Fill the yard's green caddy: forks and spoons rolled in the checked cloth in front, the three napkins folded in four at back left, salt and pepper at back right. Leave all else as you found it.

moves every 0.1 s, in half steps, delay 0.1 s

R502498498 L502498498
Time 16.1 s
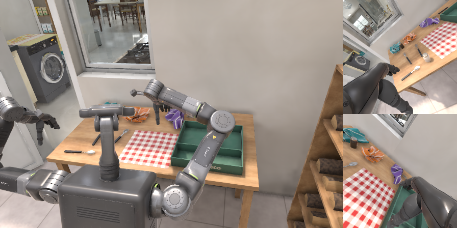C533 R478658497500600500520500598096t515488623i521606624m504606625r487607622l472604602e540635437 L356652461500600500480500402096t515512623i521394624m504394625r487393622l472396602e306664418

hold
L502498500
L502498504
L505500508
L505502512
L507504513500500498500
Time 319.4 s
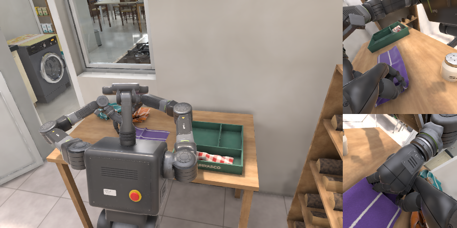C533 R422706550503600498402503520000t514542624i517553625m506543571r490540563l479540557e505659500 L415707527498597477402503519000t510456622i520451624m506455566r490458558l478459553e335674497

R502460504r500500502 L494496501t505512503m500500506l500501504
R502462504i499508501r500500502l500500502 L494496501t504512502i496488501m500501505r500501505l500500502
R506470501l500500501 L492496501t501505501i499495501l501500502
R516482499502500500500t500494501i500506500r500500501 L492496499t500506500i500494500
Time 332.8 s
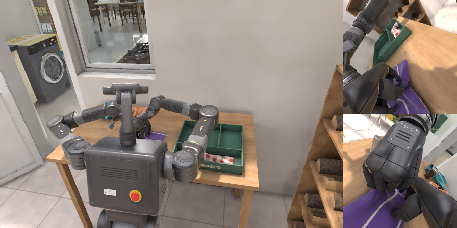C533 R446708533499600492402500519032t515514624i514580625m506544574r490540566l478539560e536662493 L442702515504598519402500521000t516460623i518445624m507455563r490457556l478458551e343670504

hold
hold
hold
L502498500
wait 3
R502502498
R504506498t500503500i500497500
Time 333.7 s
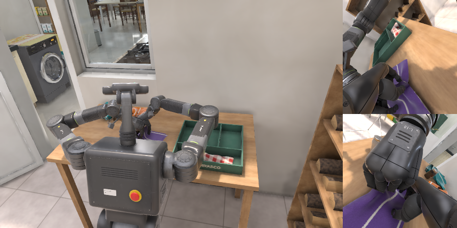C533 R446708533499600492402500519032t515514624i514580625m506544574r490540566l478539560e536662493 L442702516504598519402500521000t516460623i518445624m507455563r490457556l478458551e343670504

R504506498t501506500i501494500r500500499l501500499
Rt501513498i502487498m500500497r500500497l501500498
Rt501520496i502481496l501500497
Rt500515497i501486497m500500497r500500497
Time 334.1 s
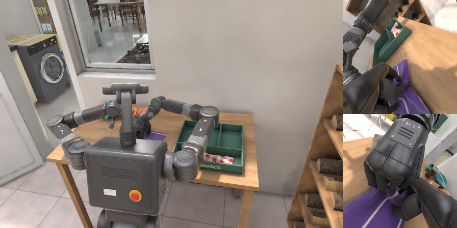C533 R447709533499600492402500519023t515520624i515573625m506544574r490540565l479539559e537662493 L442702516504598519402500521000t516460623i518445624m507455563r490457556l478458551e343670504

Rt500506499i500495499m500500497r500500497l501500497
Rt500499501i500501501l500500498
Rt500496502i500504502m500500499r500500499l500500499
Rt500492502i499507502m500500502r500500502l500500502
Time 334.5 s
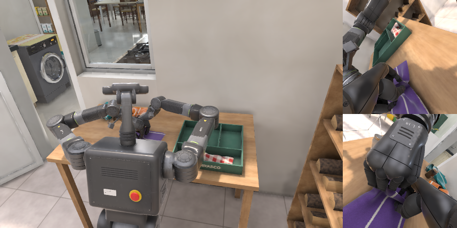C533 R446709533499600492402501519004t516533622i516561623m506544569r490540562l479540555e537662493 L442702516504598519402500521000t516460623i518445624m507455563r490457556l478458551e343670504

Rt499490502i498509502m500499504r500500504
Rr500501503
Ri499505501m500500502r500500502l500500502
Rm500501502r500500502
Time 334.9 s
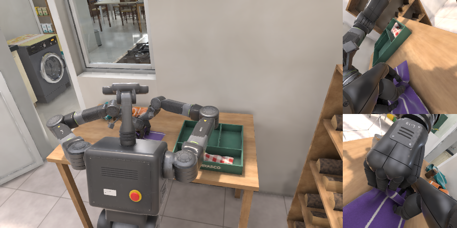C533 R446709533499600492402500519019t515523624i515570625m506543573r490540565l479539558e537662493 L442702516504598519402500521000t516460623i518445624m507455563r490457556l478458551e343670504

Ri500502500r500500501l500500502
Rt500503500i500499500
Rt500502500i500497500
Rt500503500
Rt501505499i501495499
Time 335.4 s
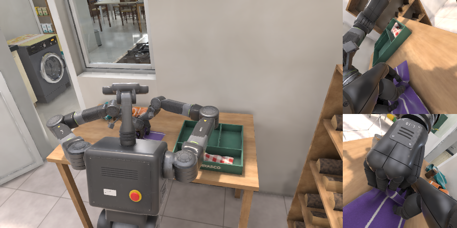C533 R446709533499600492402500519018t515524624i515570626m507544574r490540566l479539560e537662493 L442702516504598519402500521000t516460623i518445624m507455563r490457556l478458551e343670504

Rt501512497i501488497m500500497r500500498l500500498
Rt502519495i503482495r500500497
Rt501517495i502484495m500500497l501500497
Rt501510497i501491497m500500497r500500497
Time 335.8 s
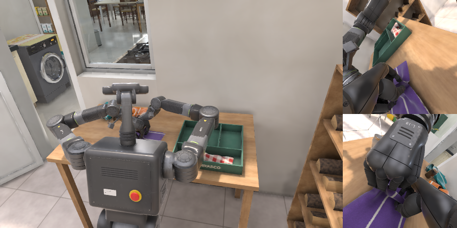C533 R446709533499600492402500519000t516539621i517555622m507544571r490540563l479539558e537662493 L442702516504598519402500521000t516460623i518445624m507455563r490457556l478458551e343670504

Ri500495499m500500497r500500497l501501498
Rm500500497l500500498
Rt501508498i501493498m500500497r500500497l500500498
Rt501510497i501492497m500500497l500500498
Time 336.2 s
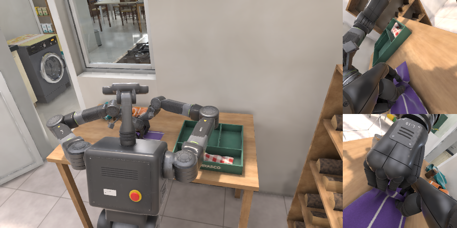C533 R446709533499600492402500519000t516539621i517554622m507544568r490540561l479540555e537662493 L442702516504598519402500521000t516460623i518445624m507455563r490457556l478458551e343670504

Rt501511497i501491497m500500497r500500497l500501498
Rt501512496i502490496m500500497l500501498
Ri502489496m500500497r499501498l500501498
Rt501512496i502488496m500501498
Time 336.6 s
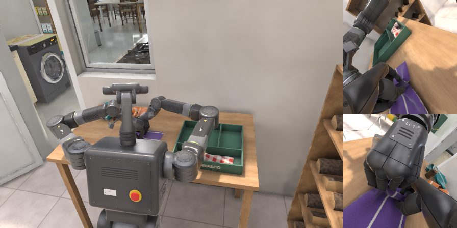C533 R446709533499600492402500519000t516540622i517554623m507544564r490540558l479541552e537662493 L442702516504598519402500521000t516460623i518445624m507455563r490457556l478458551e343670504

Rl500501499
Rt501513495r500501499l500501499
Rt501514495i502487495
Rr500502499
Rt502515495
Ri503486494
hold
Rt502515494
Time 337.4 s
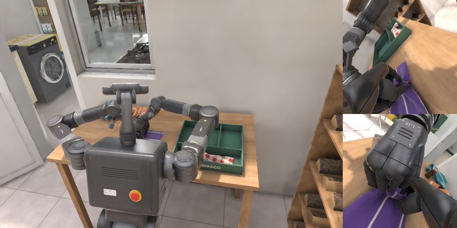C533 R446709533499600492402500519000t515540623i517554624m507545563r490543556l478542551e537662493 L442702516504598519402500521000t516460623i518445624m507455563r490457556l478458551e343670504

hold
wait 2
R500484498e498488500 L502494498
R500470500e496480500 L502490498
R498460502 L502488498
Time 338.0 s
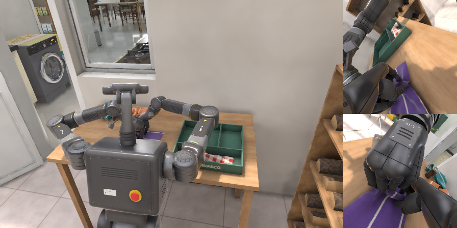C533 R446709533499600491402501519000t517540623i519554624m507545563r490543556l478542551e537662493 L442702516504598519402500521000t516460623i518445624m507455563r490457556l478458551e343670504

R500460502 L502486498
R500462500 L502480498
R500462498 L502472498
R502460498 L502462498
